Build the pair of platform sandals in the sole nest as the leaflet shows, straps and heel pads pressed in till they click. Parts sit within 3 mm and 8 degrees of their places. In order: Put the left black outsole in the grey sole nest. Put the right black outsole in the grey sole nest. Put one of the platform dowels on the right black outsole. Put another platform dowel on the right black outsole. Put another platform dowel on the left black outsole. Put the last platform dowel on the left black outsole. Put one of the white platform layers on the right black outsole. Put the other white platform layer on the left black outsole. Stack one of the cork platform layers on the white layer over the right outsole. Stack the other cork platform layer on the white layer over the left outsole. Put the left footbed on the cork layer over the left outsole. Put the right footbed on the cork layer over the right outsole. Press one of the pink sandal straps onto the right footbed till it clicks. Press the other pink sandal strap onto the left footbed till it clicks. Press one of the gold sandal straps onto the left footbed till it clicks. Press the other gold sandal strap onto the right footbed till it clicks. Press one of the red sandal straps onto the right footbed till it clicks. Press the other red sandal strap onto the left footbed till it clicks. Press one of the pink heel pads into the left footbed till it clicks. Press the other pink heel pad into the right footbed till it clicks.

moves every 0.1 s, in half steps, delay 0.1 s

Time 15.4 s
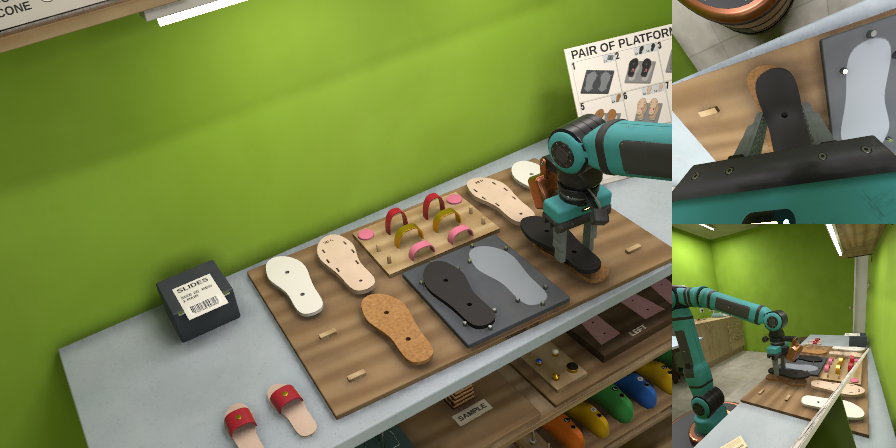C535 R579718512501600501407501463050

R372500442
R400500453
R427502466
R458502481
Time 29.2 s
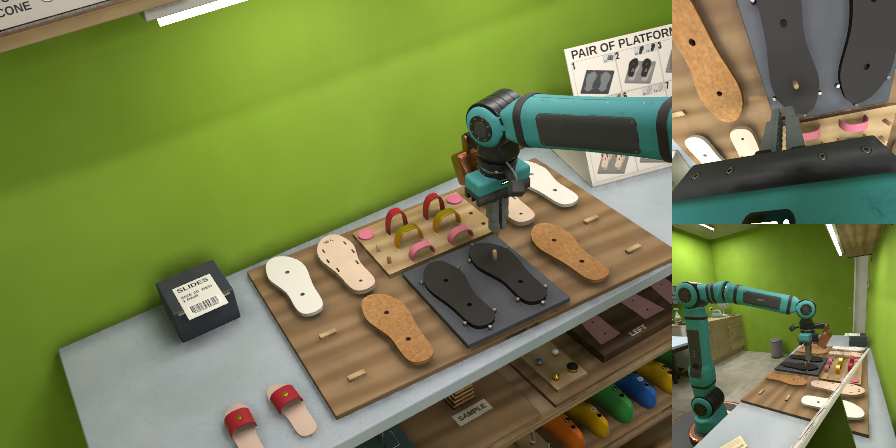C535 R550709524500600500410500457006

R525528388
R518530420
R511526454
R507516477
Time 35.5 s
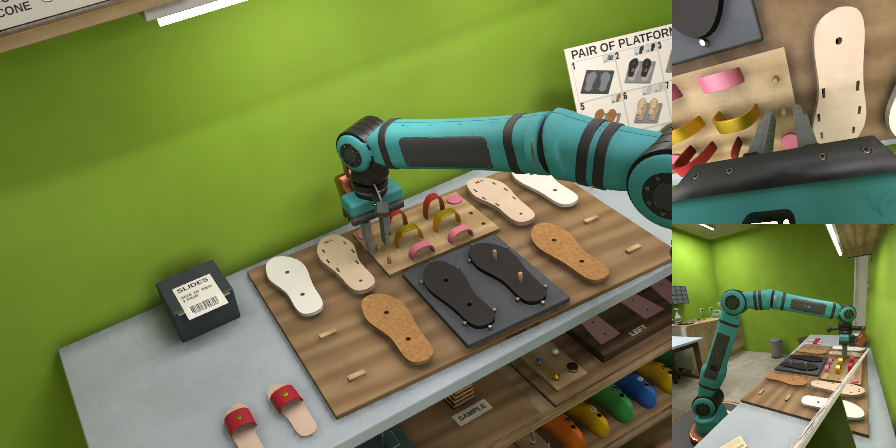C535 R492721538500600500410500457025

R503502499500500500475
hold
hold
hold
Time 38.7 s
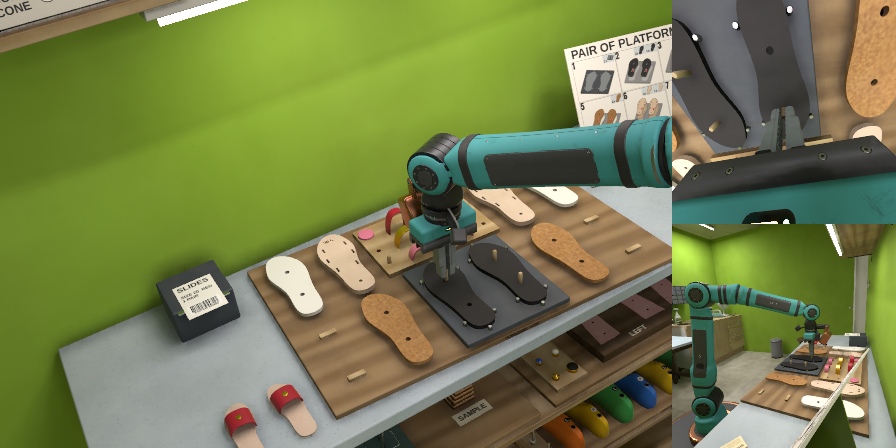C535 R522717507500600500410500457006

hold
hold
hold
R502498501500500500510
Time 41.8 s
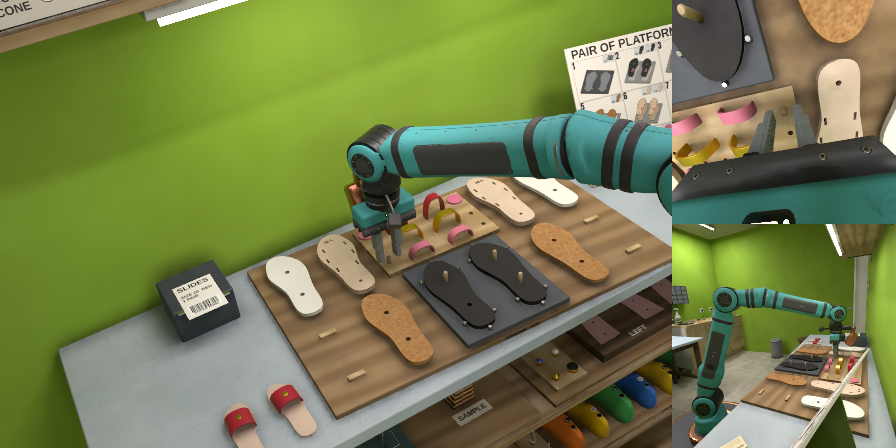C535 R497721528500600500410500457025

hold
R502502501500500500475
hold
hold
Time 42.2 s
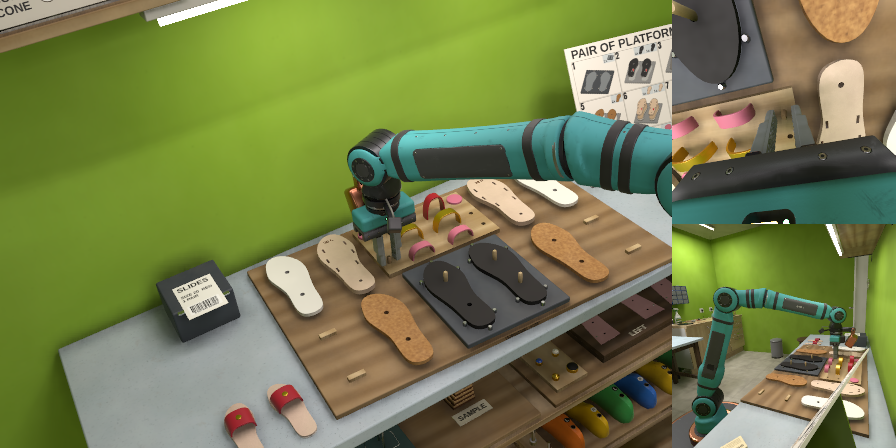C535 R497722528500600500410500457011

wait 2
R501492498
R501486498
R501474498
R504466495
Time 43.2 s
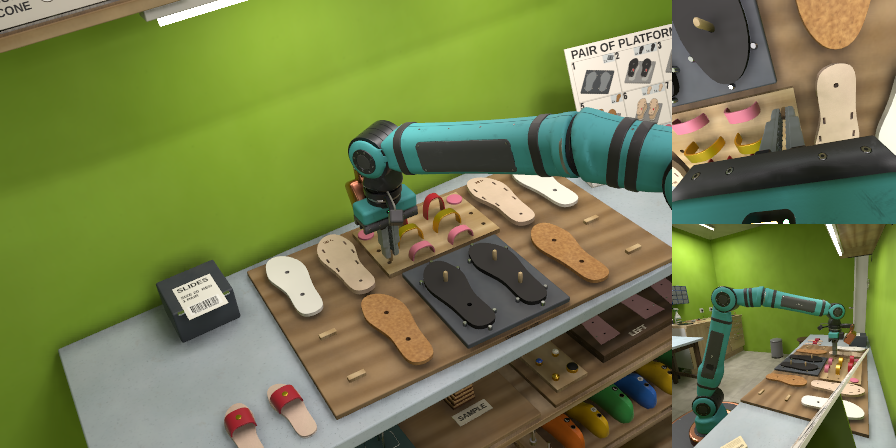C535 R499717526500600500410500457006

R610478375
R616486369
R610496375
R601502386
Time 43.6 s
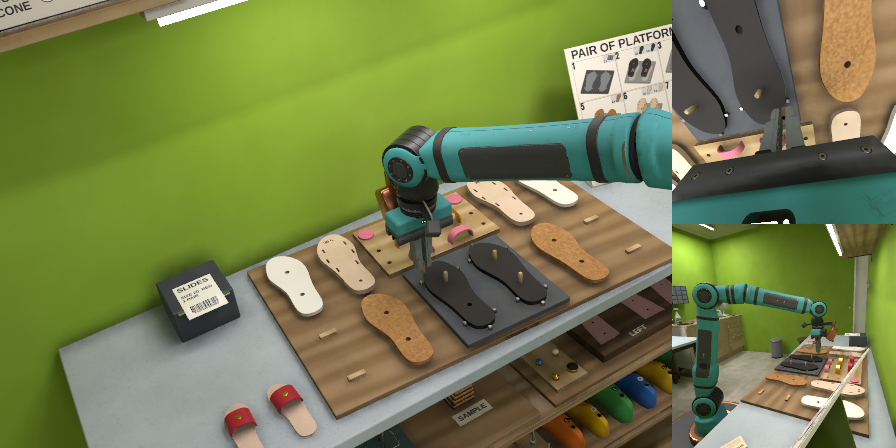C535 R515713508500600501410500457006

R581506410
R558508434
R533510463
R516508481
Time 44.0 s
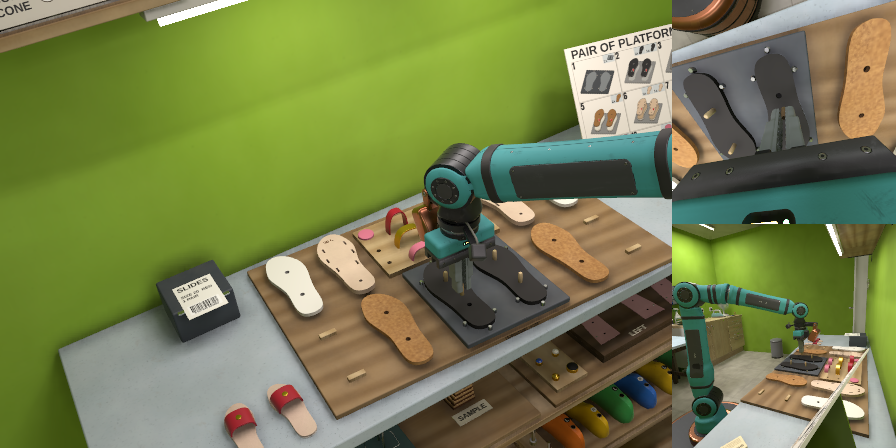C535 R529714492500600500410500457006

hold
R504500497
hold
hold
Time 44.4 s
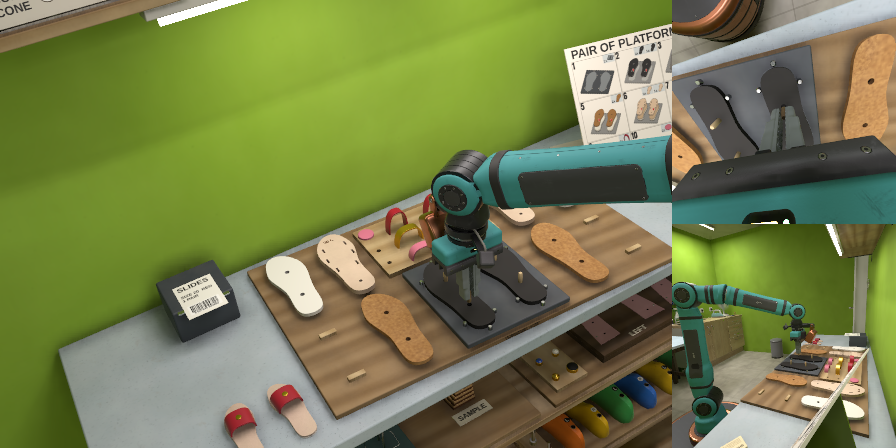C535 R531715489500600500410500457006

hold
R503502499499500502500
R503506499
R503510499
R503512499
R501512498
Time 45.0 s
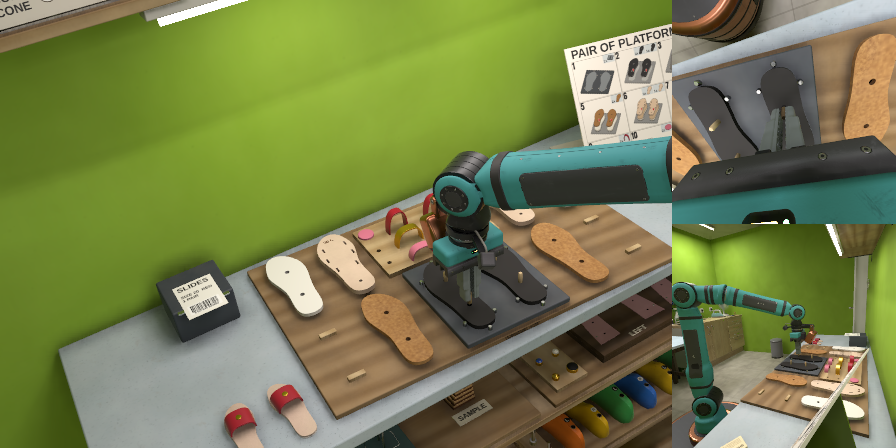C535 R531716489500600500410500457006

R500510500
hold
hold
hold
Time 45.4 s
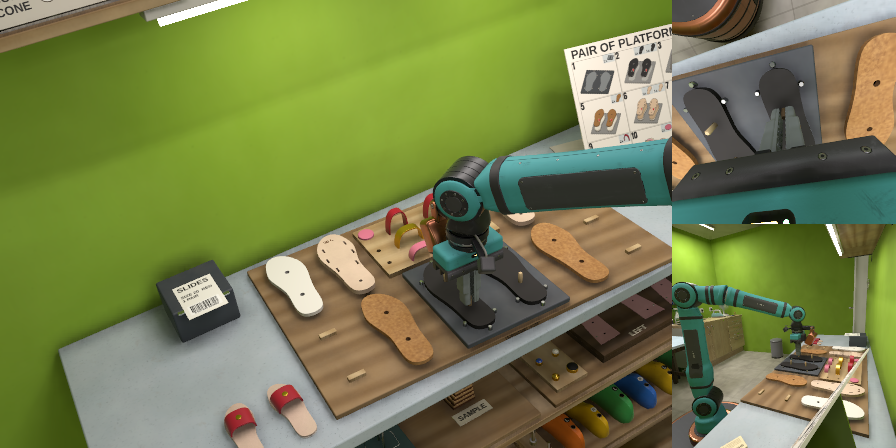C535 R531718489500600499410500457006

R503500499500500500510
hold
R503498499
hold
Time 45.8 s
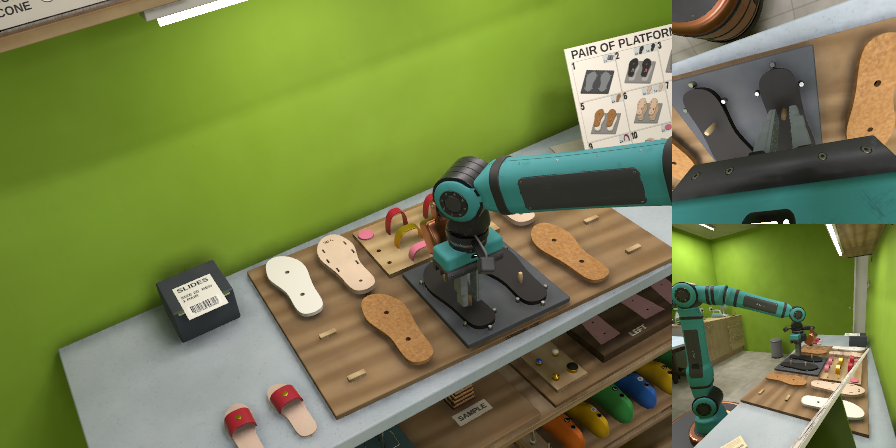C535 R531719489500600499410500457016

R501488498
R501474498
R490458502
R472446509502502501500
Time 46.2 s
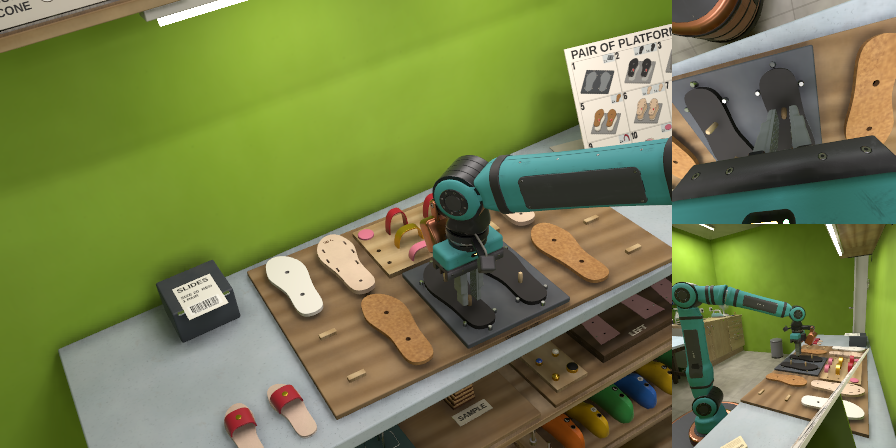C535 R531717489500600499410500457016

R436448518
R396458528
R366476537500504500540
R348492542500504500540
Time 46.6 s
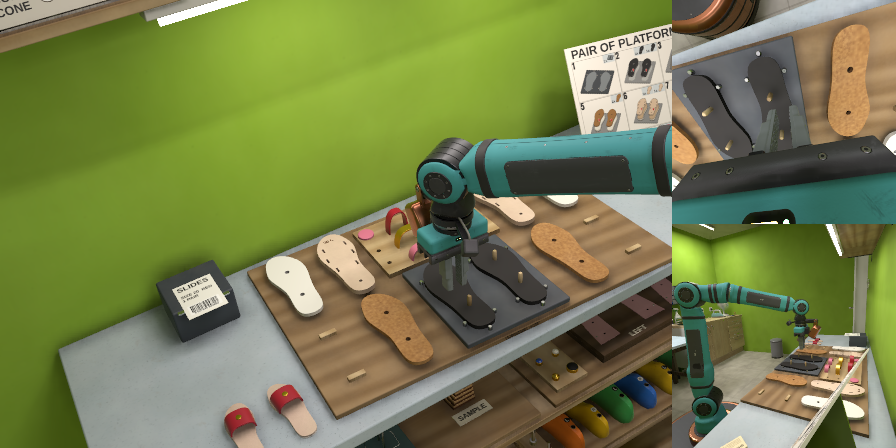C535 R522709492500600500409500458016

R344504542500504500540
R342512543500504500524
R342520541
R342524542499504502500
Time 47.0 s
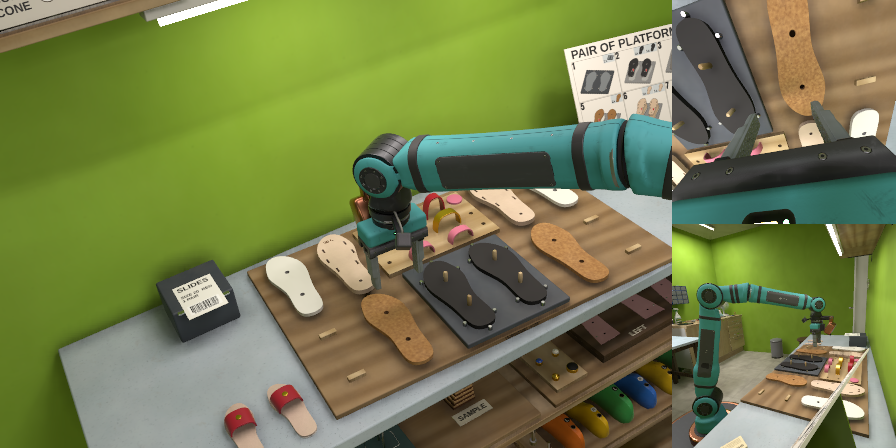C535 R497709499500600500408500460072

R346528542
R350528540499504502500
R365528536
R387526531
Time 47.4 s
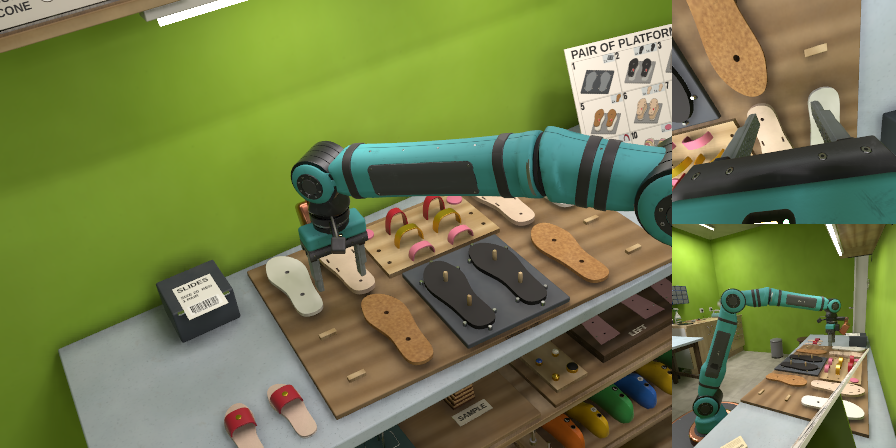C535 R475713505500600500408500461072

R422520522501502503500
R453514513
R478506506
hold
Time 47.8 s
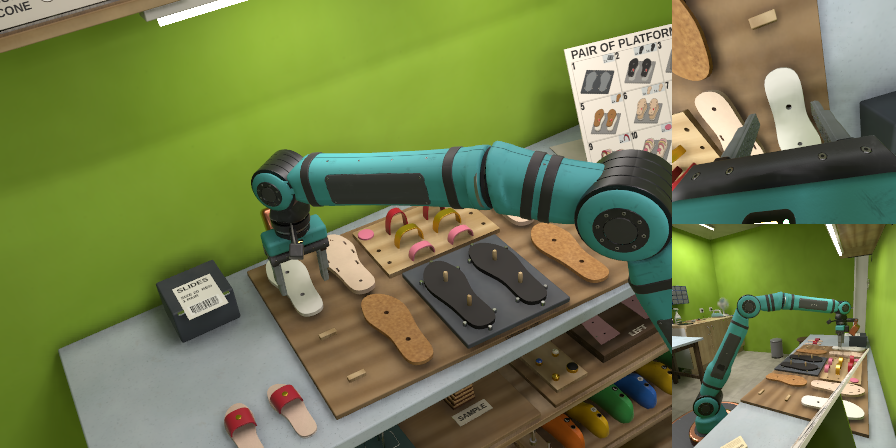C535 R456717510500600500407500463072

R499498502500500500500
hold
hold
R503498499
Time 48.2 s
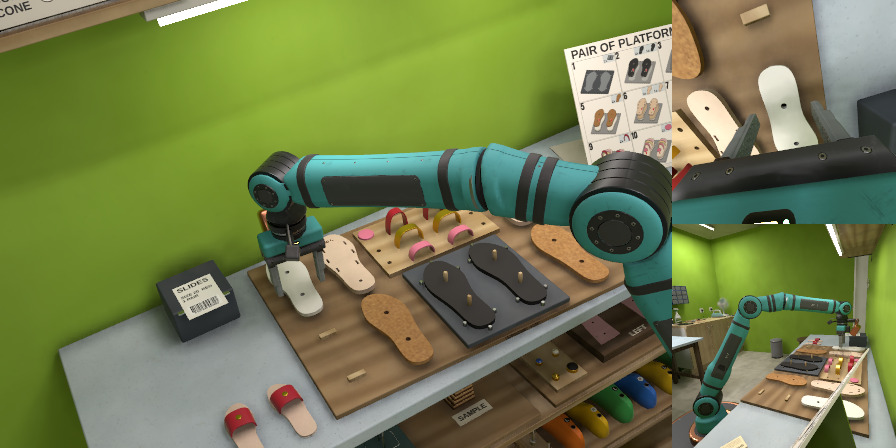C535 R455718510500600500407500463072

hold
hold
R503508499
R503518499
R503526499
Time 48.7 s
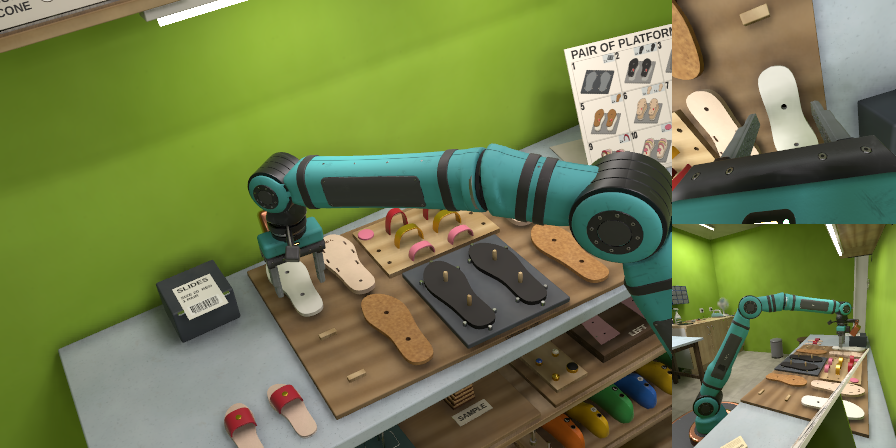C535 R455719510500600500407500463072

R504526500
R504520500
R504512501
R502506501
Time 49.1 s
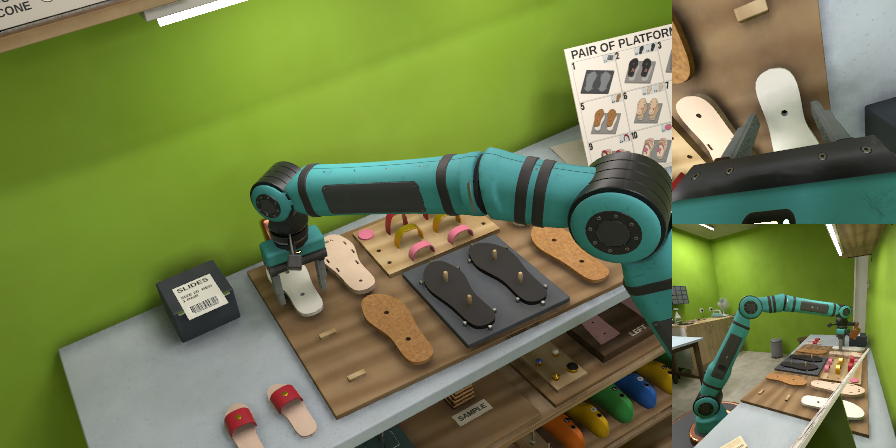C535 R455723510500600500407500463072

R502502501500500500460
R503500499500500500460
R503498499500500500460
R503496499500500500460
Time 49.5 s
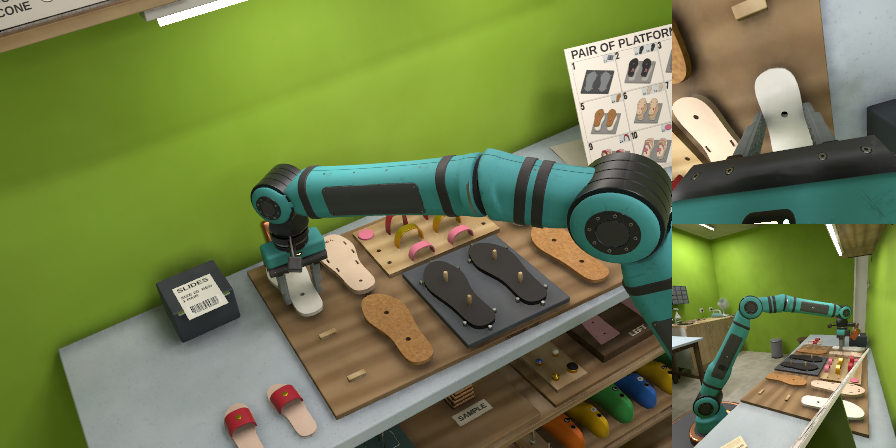C535 R455724510500600500407500463051

R502494501500500500490
R502488501500500500490
R506480500500500500490
R525472497
R549468496
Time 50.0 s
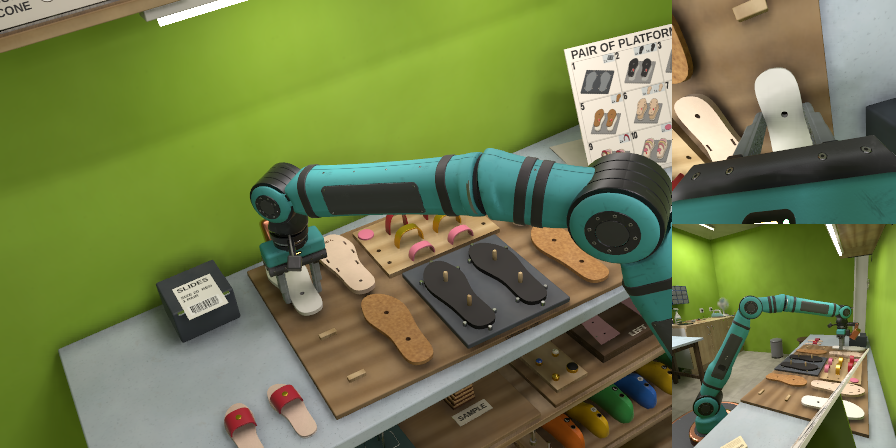C535 R455723510500600500407500463051

R592466492
R629466489
R653468488
R665472486
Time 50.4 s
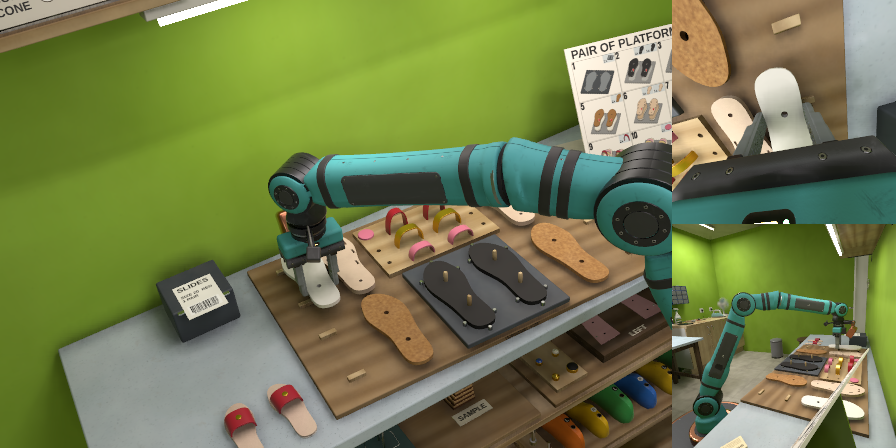C535 R466719509500600500407500463051

R665476486
R667478487
R667480487
R667482487
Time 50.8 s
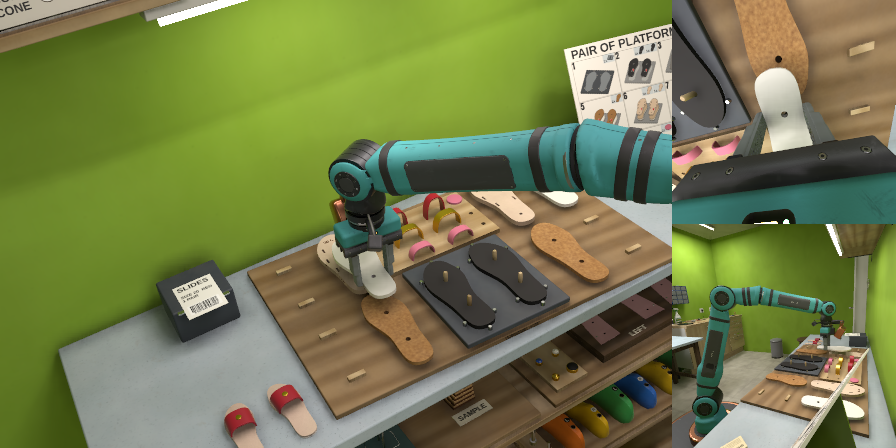C535 R493715507500600500407500463051

R667486487
R667488487
R666492484
R664494484
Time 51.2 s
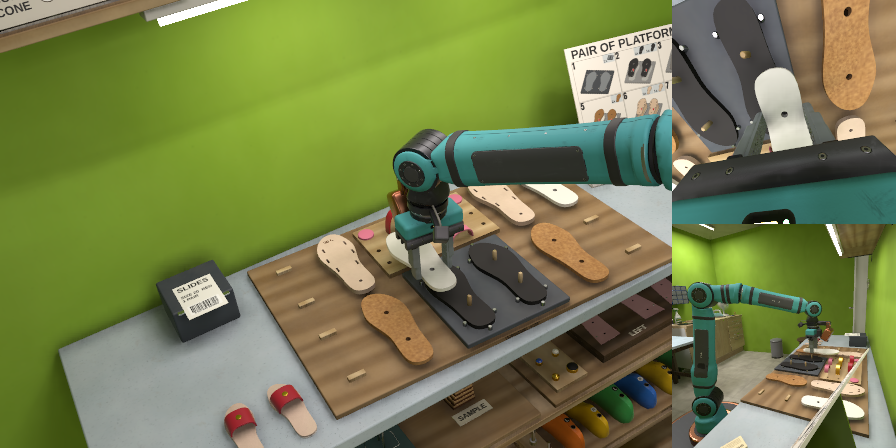C535 R520713505500600500407500463051

R656498487
R643500488
R611502491
R580502493503498499500
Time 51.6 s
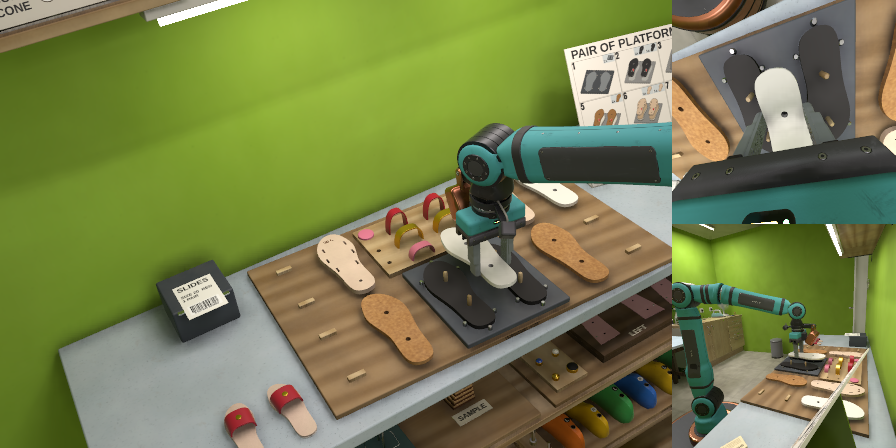C535 R545712503499600500407499463051

R545504496
R522504498
R507502499500500500500
hold
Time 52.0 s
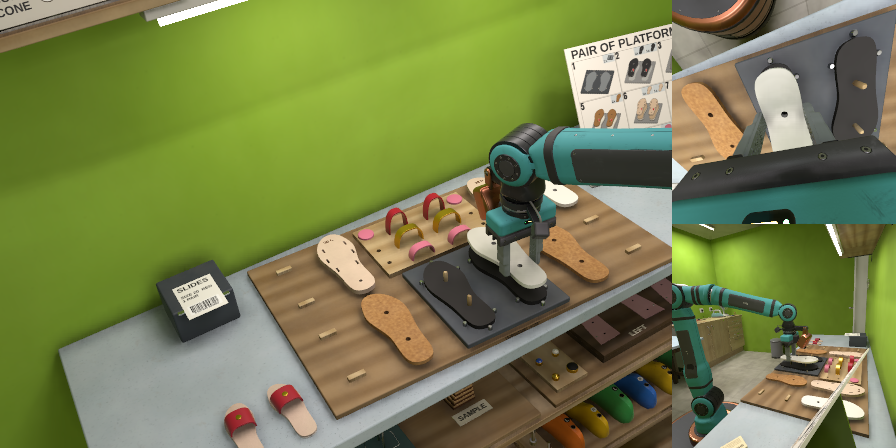C535 R555713502500600501407500462051

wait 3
R501500498
R502504496
R502510496501500498500
R502514496
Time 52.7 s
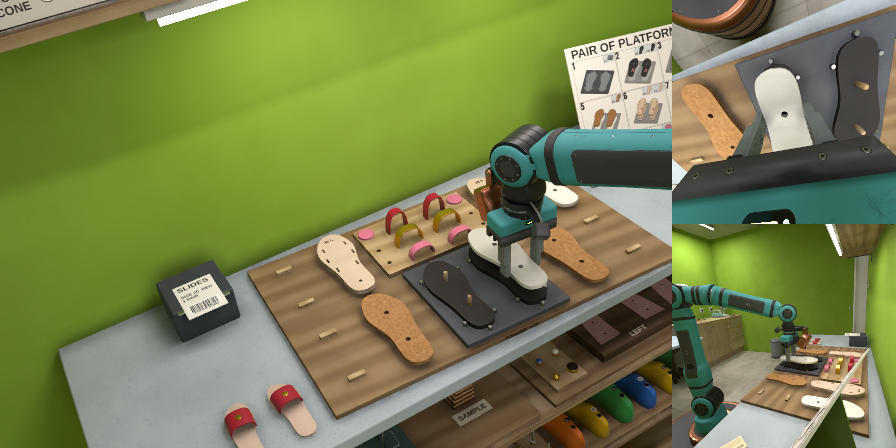C535 R555714502500600500407500462051

R503520499
R503524499500500500500
R502526501
R501524498
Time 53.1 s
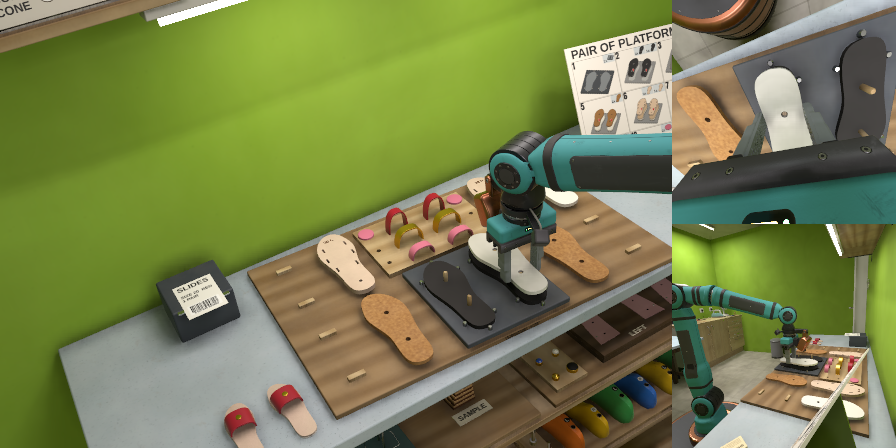C535 R555717502501600501407501462051

R501516498
R501508498
hold
hold
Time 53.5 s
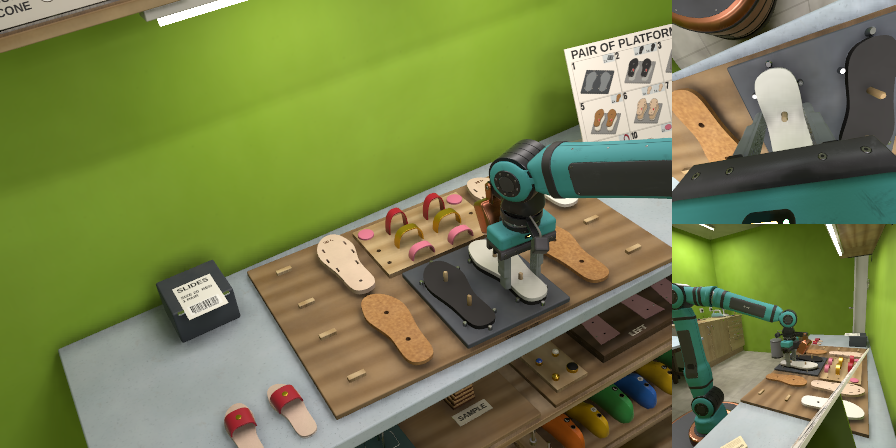C535 R555721502501600500407501462051

hold
hold
R502498501500500500510
R502498501500500500508
hold
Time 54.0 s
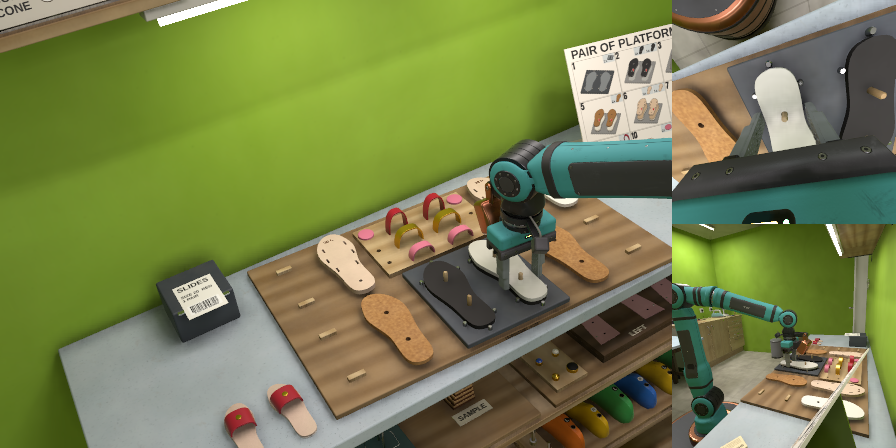C535 R555721502501600500407501462061

R501498498
R501492498
R501480498
R505466509
R515458528
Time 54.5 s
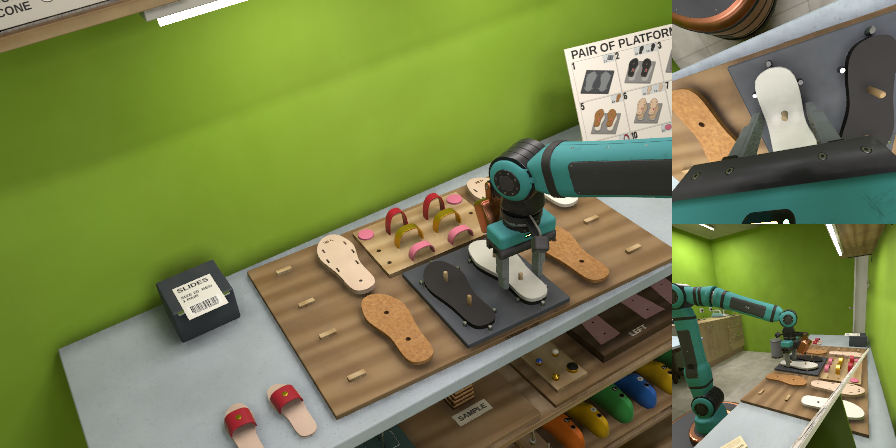C535 R555720502501600500407501462059

R530460560500498500500
R544468598500496500500
R558480628500494500513
R566488643500492500500
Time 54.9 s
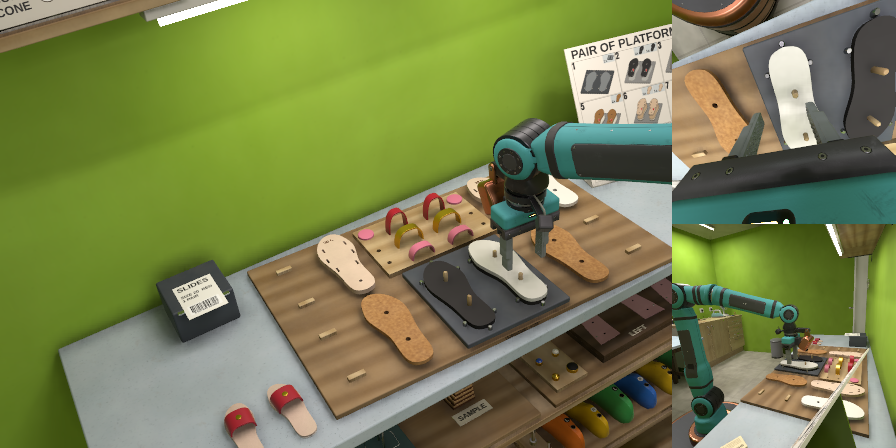C535 R559714510500600500408500461059

R570496647500492500500
R571502647502492501500
R571508649502494501500
R570512648503494499500
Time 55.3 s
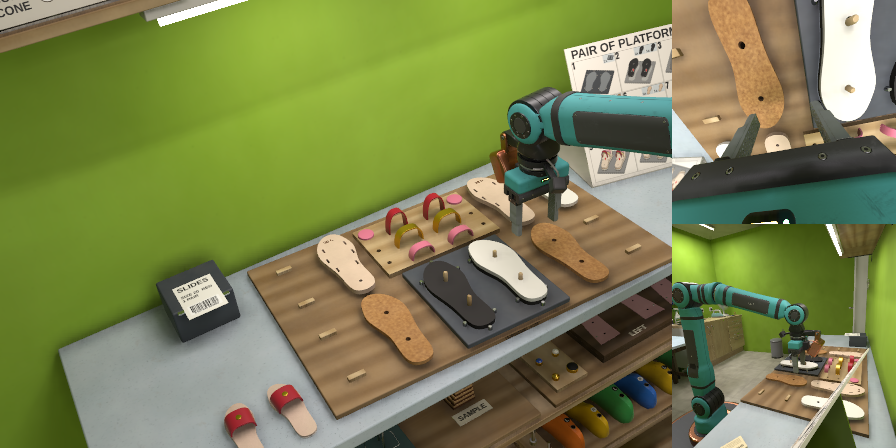C535 R569713533500600499409499457072

R569514647501494498500
R567516642501492498500
R559514628
R549514606503494499500
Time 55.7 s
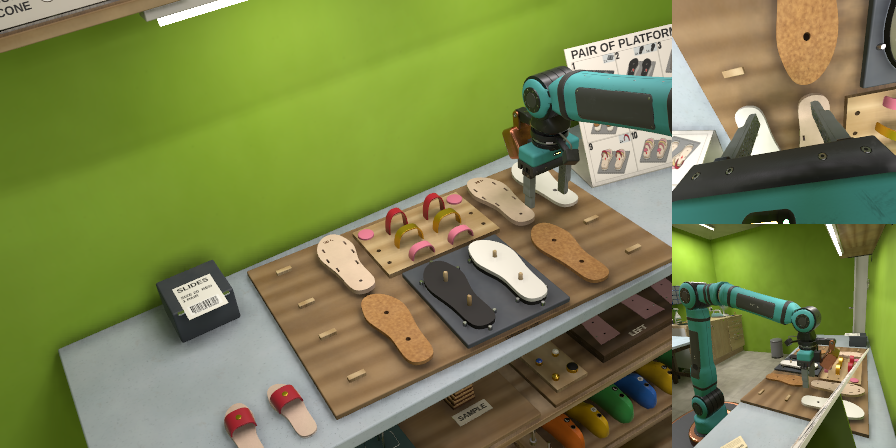C535 R580715557500600499411499454072

R537512576
R522510544
R511506522
hold
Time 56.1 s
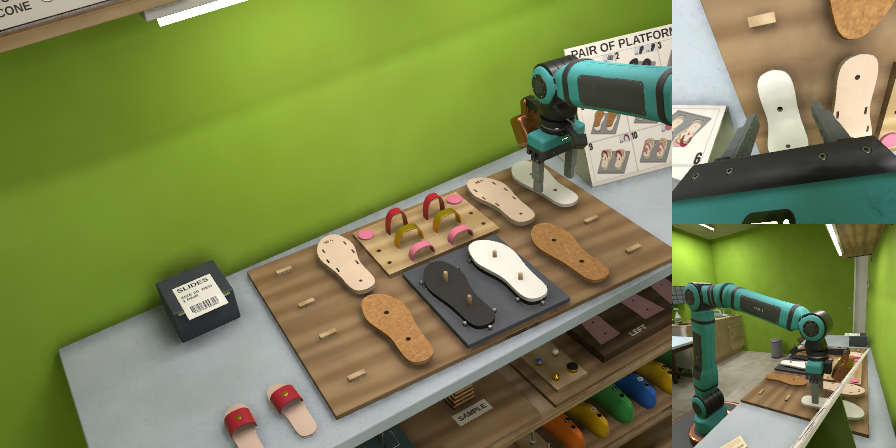C535 R587718572500600500412500452072

hold
R501498498500500500500
R499498497
hold
R499498497
hold
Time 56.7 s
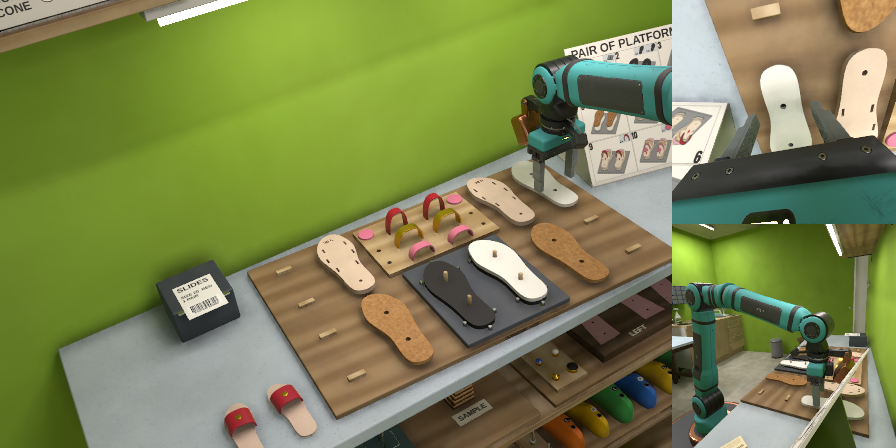C535 R588718573500600500412500452072

hold
hold
hold
R497496496
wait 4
R502508496
R502520496
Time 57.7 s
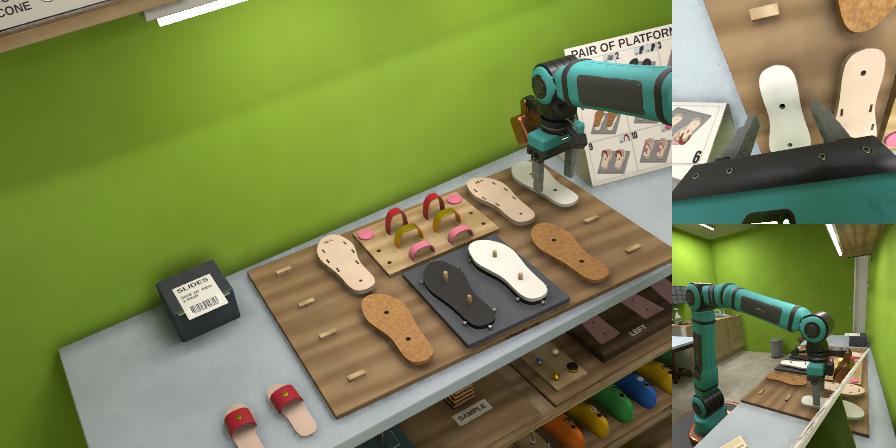C535 R587718573500600500412500452072

R502528496
R501528498
R501520498
R499512497
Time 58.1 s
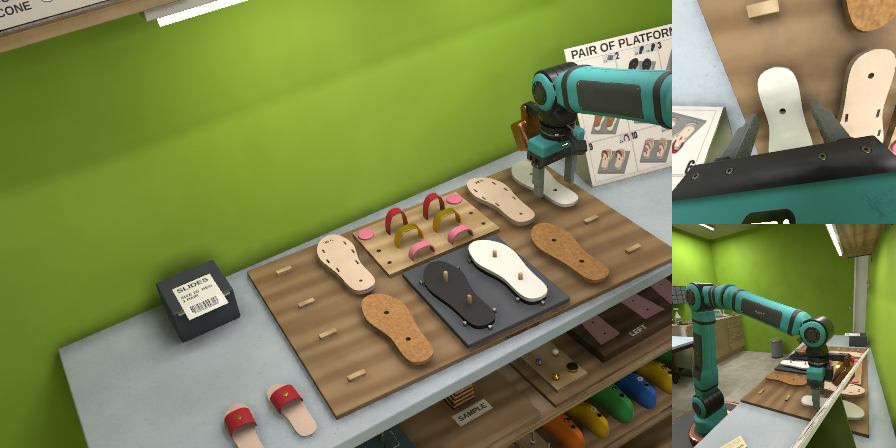C535 R587722573500600500412500452072

hold
R499502497500500500460
R501498498500500500460
R501498498500500500460
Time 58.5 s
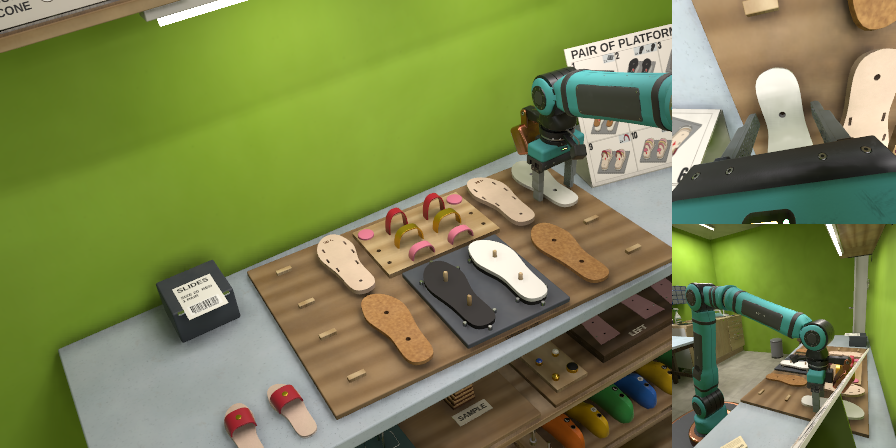C535 R587724573500600500412500452071

R501496498500500500460
R500496496500500500490
R499490497500500500490
R498482495500500500490
R488474480
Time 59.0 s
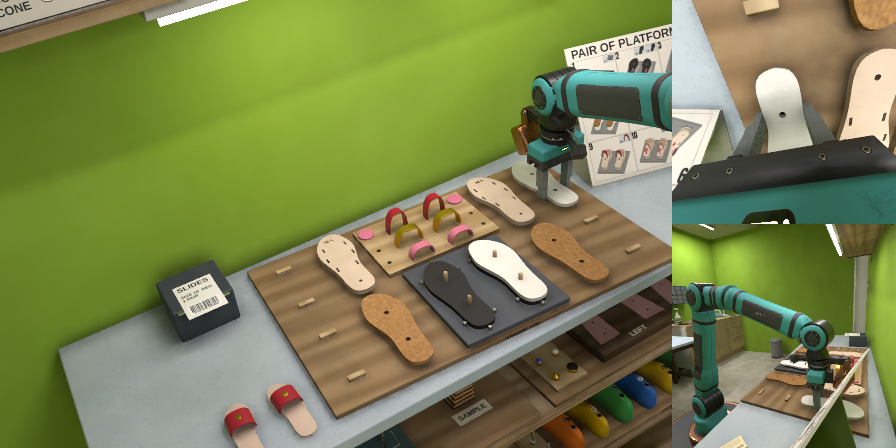C535 R587724573500600500412500452051

R473468458
R448466424
R428468394
R414470373
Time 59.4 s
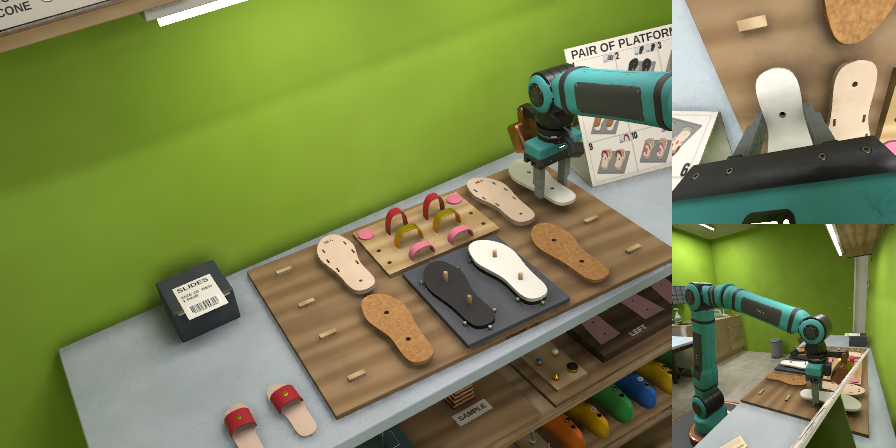C535 R584720568500600500412500452051

R408472363
R407474362
R407476362
R407480362
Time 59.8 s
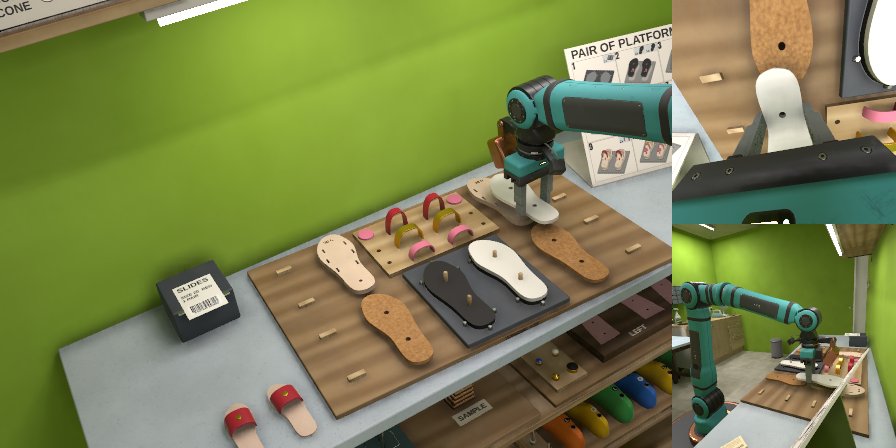C535 R570716547501600500412501452051

R405482361
R406484359
R406488359
R408492360499502502500
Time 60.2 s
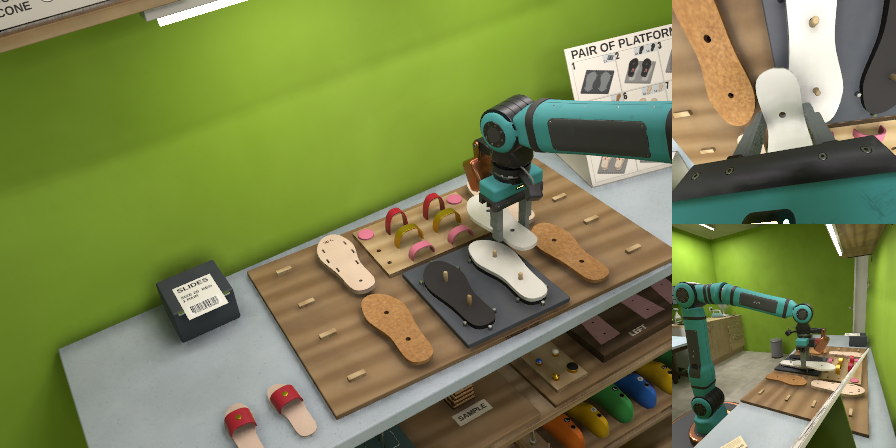C535 R554713525501600500412501452051

R409494363
R413496371
R421498382499500502500
R437502407
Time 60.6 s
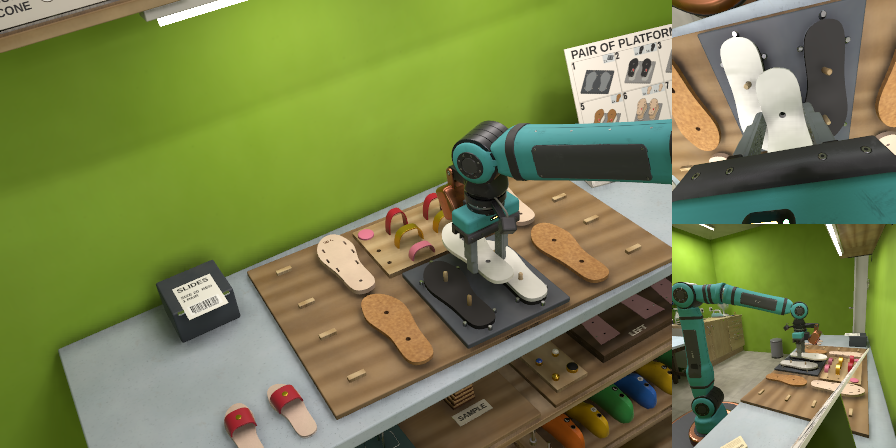C535 R539712503500600501412501453051

R455504432
R475506462
R489504483
R497502494
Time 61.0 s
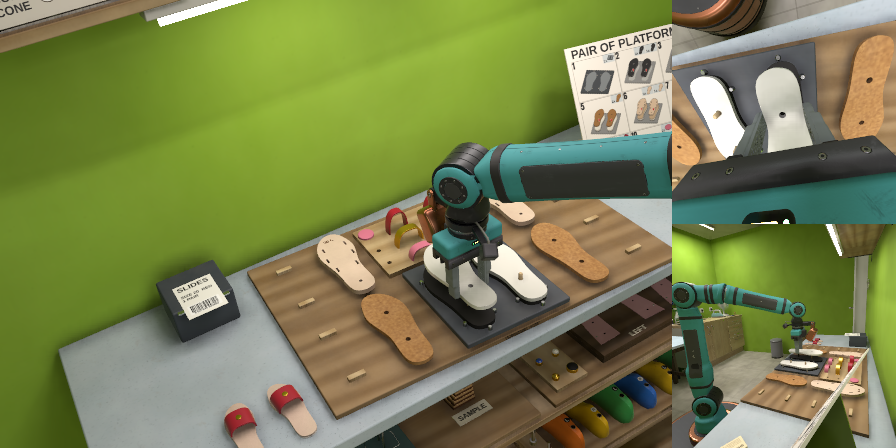C535 R530713490500600500412500452051

hold
hold
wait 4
R504498502
hold
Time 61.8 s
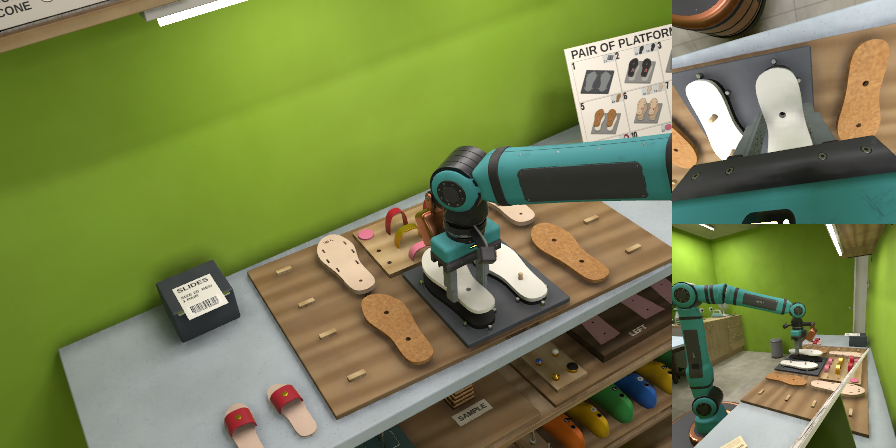C535 R530713490500600500412500452051

hold
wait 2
R501500498
R502504496
R502510496
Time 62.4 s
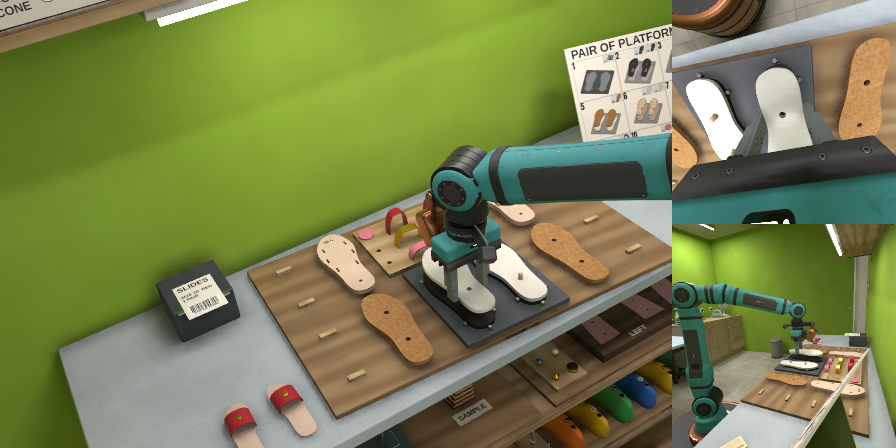C535 R530713490500600500412500452051

R503514499
R503520499
R503524499
R503526499
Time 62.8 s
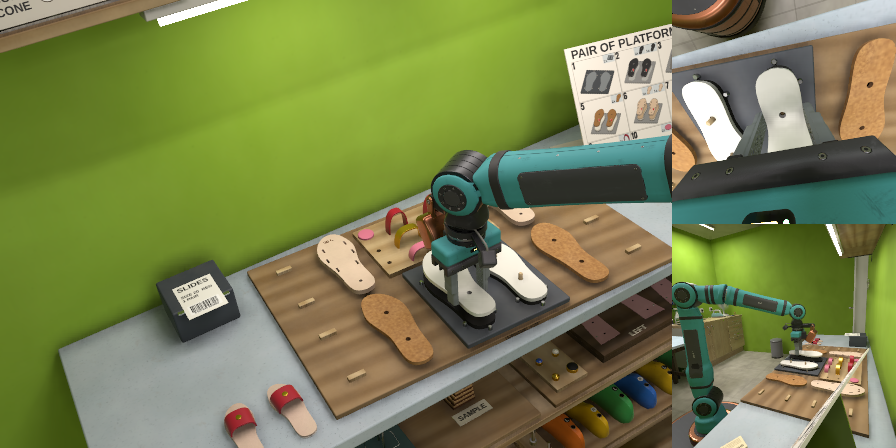C535 R530716490500600500412500452051

R501526498
hold
R501508498
hold
